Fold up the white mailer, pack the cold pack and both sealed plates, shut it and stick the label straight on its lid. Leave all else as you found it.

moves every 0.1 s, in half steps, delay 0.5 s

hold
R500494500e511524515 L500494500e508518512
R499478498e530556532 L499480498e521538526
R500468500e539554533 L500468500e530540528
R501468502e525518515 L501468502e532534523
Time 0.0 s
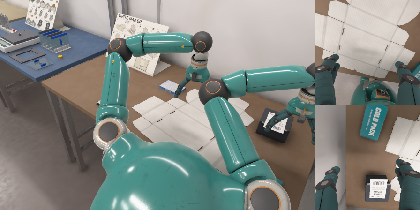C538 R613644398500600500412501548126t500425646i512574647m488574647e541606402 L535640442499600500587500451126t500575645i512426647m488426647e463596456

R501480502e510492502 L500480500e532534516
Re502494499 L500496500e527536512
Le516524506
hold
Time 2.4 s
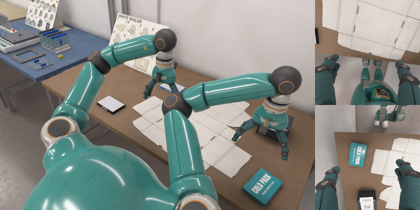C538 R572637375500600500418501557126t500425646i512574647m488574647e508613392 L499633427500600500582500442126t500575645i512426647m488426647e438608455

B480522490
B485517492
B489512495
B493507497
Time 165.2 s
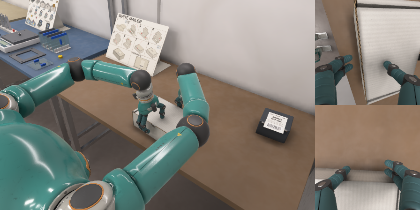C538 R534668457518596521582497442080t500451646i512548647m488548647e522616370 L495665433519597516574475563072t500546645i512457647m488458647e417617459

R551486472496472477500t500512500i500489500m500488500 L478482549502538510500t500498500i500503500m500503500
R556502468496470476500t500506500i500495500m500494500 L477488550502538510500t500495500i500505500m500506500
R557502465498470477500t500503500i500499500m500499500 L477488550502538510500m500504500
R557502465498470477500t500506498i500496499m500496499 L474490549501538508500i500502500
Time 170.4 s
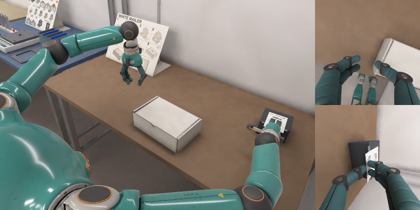C538 R614664426551542575522409536000t500491646i512507647m488507647e547623319 L473642476503600506591500458033t500526645i512476646m488475647e398603465

R493472490
R492464486
R492460488i500492497
R494464492e500470485
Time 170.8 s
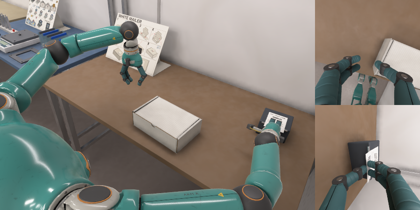C538 R614664426551542575522409536000t500492645i512507647m488507646e547623319 L473642476503600506591500458033t500526645i512476646m488475647e398603465

R494464492
R493456490
R490452487
R491444484
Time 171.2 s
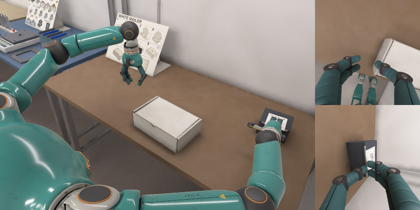C538 R613659424551542575522409536000t500493644i512506646m488506646e547620316 L473642476503600506591500458033t500526645i512476646m488475647e398603465

R483450488
R452468502499500503500
R420488512499504503500
R404496520498506501500
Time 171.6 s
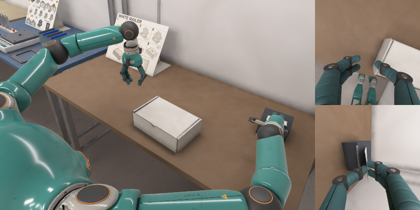C538 R611650422551542575522409536000t500493644i512506646m488506646e547613312 L473642476503600506591500458033t500526645i512476646m488475647e398602465

R402494521498506501500
R402494521498504501500
R402496521498504501500
R402498521499504503500
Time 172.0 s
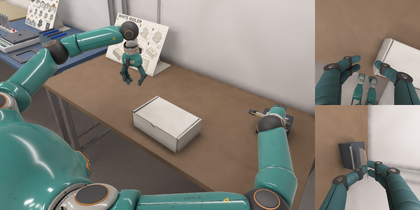C538 R604641421551543575523410537000t500493644i512506646m488506646e547610307 L473642476503600506591500458033t500526645i512476646m488475647e398602465

R402496521499504503500
R400496521498506501500
R400496521498506501500
R402496521496504502500e495498557
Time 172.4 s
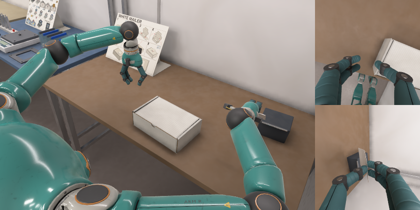C538 R582640424554544572525410537000t500493644i512506646m488506646e547611308 L473642476503600506591500458033t500526645i512476646m488475647e398602465

R402498521496504502500e492496565
R402496521498504501500
R402498521498506501500
R402494521499506503500
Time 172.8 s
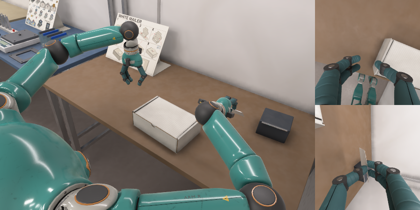C538 R560639429556545569527411536000t500493644i512506646m488506646e547613317 L473642476503600506591500458033t500526645i512476646m488475647e398602465

R402498521497504503500
R402496521496504502500
R400496521498506501500e456480591
R400496521498506501500e444454589
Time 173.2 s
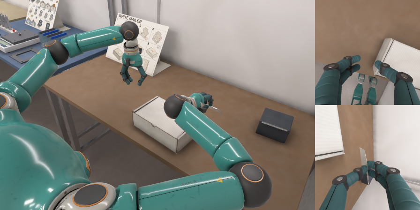C538 R539639432558547567529412537000t500493644i512506646m488506646e544612332 L473642476503600506591500458033t500526645i512476646m488475647e398602465

R407496518498504501500t500507497m500492496e444440574
R443496510e459456545
R482502504
hold
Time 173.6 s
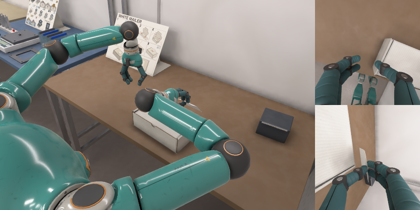C538 R518638436559549564532413537000t500493644i512506646m488506646e537611351 L473642476503600506591500458033t500526645i512476646m488475647e399603465

R502500499
R500502500 L504500498500502500500
R502516499e496496502 L530504489500508500500
R505532498e497490499 L561508474500516500500
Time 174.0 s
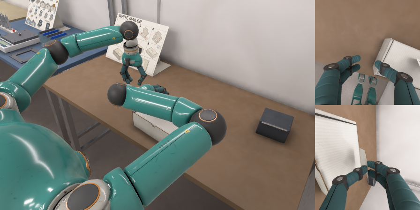C538 R502637439561549562533413537000t500493644i512506646m488506646e528603361 L473642476503600506591500458033t500526645i512476646m488475647e398603465

R507540497 L575510466502522499500
R503540497 L575510466502522499500
R496542495 L574512469500520500500
R495538494e496506506 L574510469500520500500
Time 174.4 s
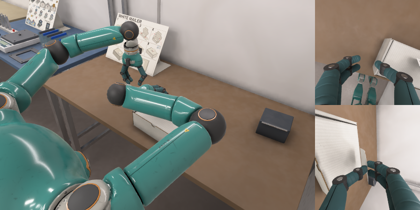C538 R502638439561550562534413537000t500493644i512506646m488506646e528602361 L474642475503600506590500457033t500526645i512476646m488475647e401603465

R494538492e493492508 L572514465502520499500
R491536489e490500511 L569520462502518499500
R489536490e490498511 L561530461500512500500
R490536492e488496512 L556540459
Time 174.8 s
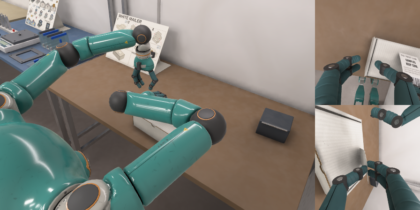C538 R503646439560550562534413537000t500493644i512506646m488506646e529605362 L489644468504600506583500444033t500526645i512476646m488475647e416603458

R494520496e491494509 L552546459
R497508497 L545546460
L526528475
L509508491
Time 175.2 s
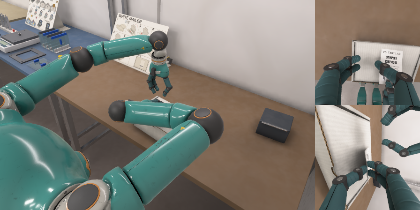C538 R501655437561550562534413537000t500493644i512506646m488506646e527604364 L505648461504600505574500433033t500526645i512476646m488475647e430604449

hold
hold
R498500501
R495500502500498500500
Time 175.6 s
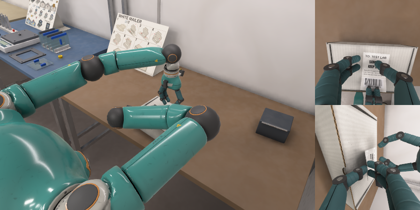C538 R500659436560550562534413537000t500493644i512506647m488506646e526604365 L515657452504600505573500432033t500526645i512476646m488475647e439608442

R491500504500496500500
R492500506500496500500
R494500505500496500500
R493500503i500491496m500494497
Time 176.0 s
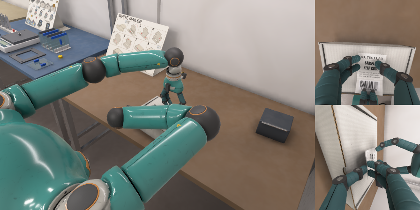C538 R500658436560550562534413537000t500493644i512506647m488506646e526603365 L515658452504600505574500432033t500526645i512476646m488475647e439608441

R496500502500498500500
hold
hold
hold
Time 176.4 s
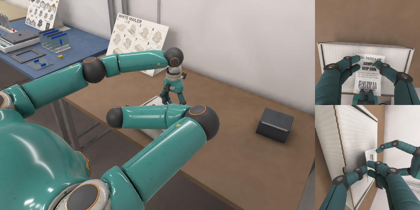C538 R499658437559550563533413538000t500493644i512506647m488505645e525603365 L515658452504600505574500432033t500526645i512476646m488475647e439608442

L501510497
L502520495
R500500500 L501526493
L502522495
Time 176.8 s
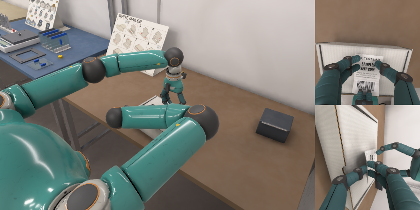C538 R498658437558550564532413538000t500493644i512506647m488505645e525603365 L515658452504600505574500432033t500526645i512476646m488475647e439608442

L500516496
hold
hold
Lm500501501
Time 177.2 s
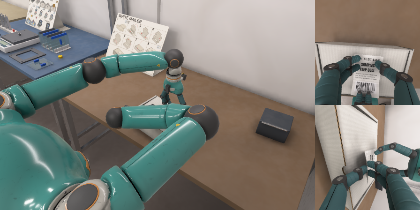C538 R498658437558550564532413538000t500493644i512506647m488505645e525603365 L516660451504600505574500432033t500526645i512476646m488475647e439610442

hold
L501516497t500501501
L501520497
hold
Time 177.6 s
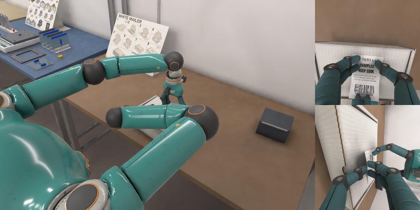C538 R498658437558550564532413538000t500493644i512506647m488505645e525603365 L516661451504600506574500432032t500525645i512476646m488475646e439610442

Lt500502501m500502501
hold
hold
R504496505490500511500t500504498i500495498m500497499
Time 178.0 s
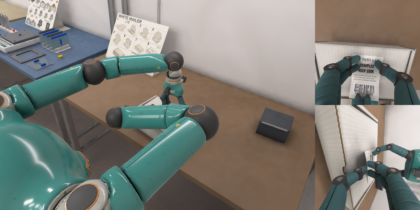C538 R498658437558550564532413538000t500493644i512506647m488505645e525603365 L516661451504600505574500432032t500525645i512476646m488475646e439610442

R508494507479500521500t500500499i500499500m500499500 Lt500503501
R508492507476500524500t500498500i500502500m500502500 Lm500503501
R508494507477500526500t500499500i500501500m500501500
R509496509477500526500t500499500i500502500m500502500
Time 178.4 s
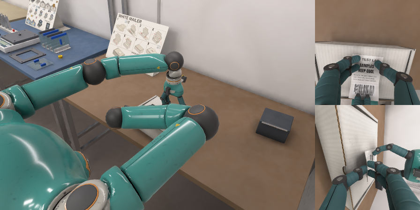C538 R498658437558550564532413538000t500493644i512506647m488505645e525604365 L516661451505600505573500432032t500525645i512476646m488475646e439610442

R509496509477500526500i500501500m500501500 Lt500503501
R509498509477500526500t500489501i500511500m500510501 Lm500503501
R509500509478500523500t500487501
R502500504485500516500t500486502m500509501 Lm500503501
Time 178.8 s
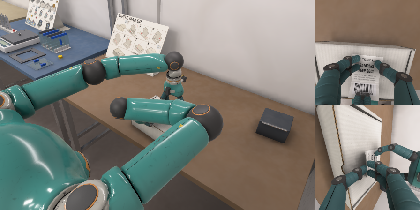C538 R499658438550566556544425550000t500491644i512507647m488506645e528600361 L516661451505600505574500432032t500525645i512476646m488475646e439610442

R496502495t500489501i500504500 Lm500503501
R491502491 Lt500503501m500503501
R488498488t500496500 Lm500503502
R489496490 Lm500502502
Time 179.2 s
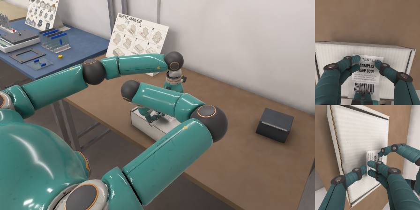C538 R500657439536583542556444561007t500487644i512512647m488511646e529599360 L516661451504600506574501432032t500525645i512476646m488475646e439610442

Rt500498500
Rt500505500 Lm500499501
Rt500506500 Lt500502501
Rt500506500 Lm500498501
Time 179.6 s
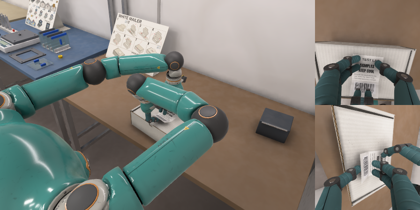C538 R499658438533586539559449563024t500476646i512518647m488517647e529599359 L516661450504600505573500432032t500526645i512476646m488477646e439610442

Lt500502501m500498502
R503504503 Lm500497502
Lt500502501
hold
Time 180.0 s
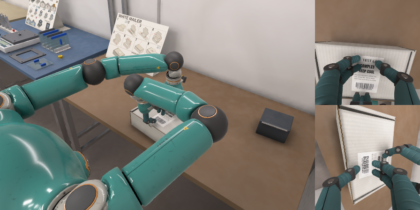C538 R498657437533586539558449563024t500477646i512518647m488518647e529599359 L515661450504600505573500432032t500526646i512476646m488478647e439610442

R503502503 Lm500496502
hold
Lm500495502
R498500496
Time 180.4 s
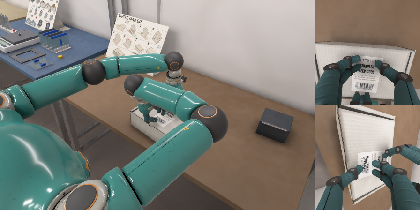C538 R498657437533586539558449563020t500481646i512518647m488518647e529599359 L516661450504600505573500432032t500526646i512476646m488478646e439610442

R491500491
R485498487 Lm500495502
R483498486 Lm500494502
R495492469500496500500 L502510504
R521478444502490499500 L502494504
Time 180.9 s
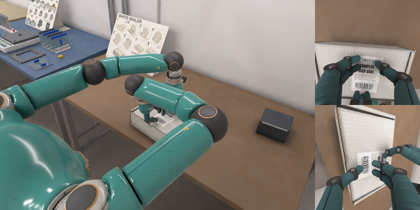C538 R498657437533586539558449563020t500481646i512518647m488518647e529599359 L516661450504600505573500432032t500525646i512476646m488477646e439610442

R541466426501488497500 L510484493
R546464422501486497500 L524484471t500500499m500498500
R551472424501486497500 L524492467t500499499m500502498
R562482428501486497500e533488388 L512498483t500498499m500503498
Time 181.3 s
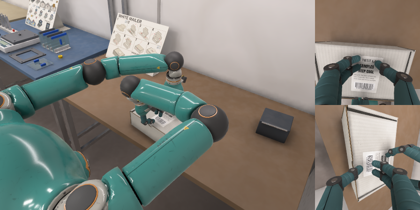C538 R495656432532586539558449564020t500481646i512518647m488518647e530598358 L516661450504600505573500432032t500526646i512476646m488477647e439610441

R569488434501486497500e528492382 L504506498m500503499
R570490437501486497500e517496378 L501518502
R572492436501486497500 L500526500
R574492436501486497500 L500528500
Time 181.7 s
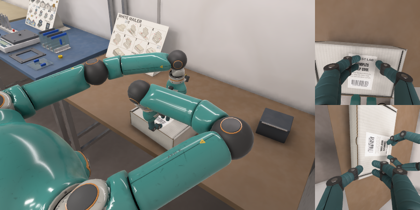C538 R505649416530585544550447568020t500481646i512518647m488518647e540594337 L519658446504600505573500432035t500527646i512476646m488473648e442608437

R574488436502486495500 L500520500
R572492436501486497500 L500522500
R557494452501490497500 L500510500
R529498478 L502492499
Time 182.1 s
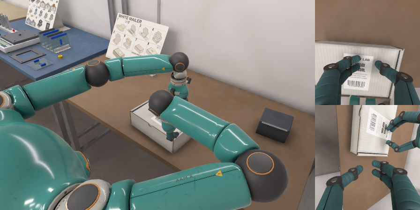C538 R520646402527583548541445573020t500481646i512518647m488518647e544593311 L520661446504600505574500432033t500526645i512476646m488476646e443610437

R507500497500498500500 L485482496
L455482492m500500501
L431492489
L445498490
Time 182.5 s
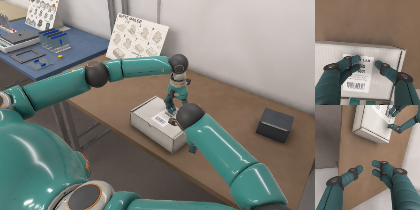C538 R535644389524582552533443575020t500481646i512518647m488518647e541594287 L520661446504600505574500432033t500526645i512476646m488476646e443610437

hold
L497508499m500500499
L502520499
L500526500
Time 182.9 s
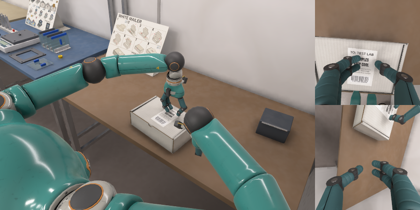C538 R536644389524582552532442575020t500481646i512518647m488518647e540594286 L512658444505600506573500432033t500526645i512476646m488475647e434609446

L498526501
L500520500
Lm500500501
L500506500m500499501
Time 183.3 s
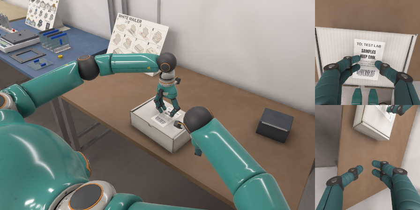C538 R536644389524582552532442575020t500481646i512518647m488518647e540594286 L509660443504600505574500432032t500526645i512476646m488476646e432610449

L500488500t500498500i500502500m500501501
L502480479t500494499i500505499m500503500
L505480449t500501500i500499500m500500501
L504492452
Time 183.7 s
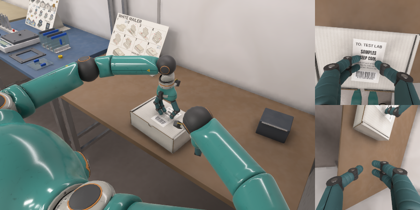C538 R535644389524582552532442575020t500481646i512518647m488518647e540594286 L509661443505600505574500432032t500525645i512476646m488475645e432611449

L503500479
L501508497
L501518502
L500526500m500500499
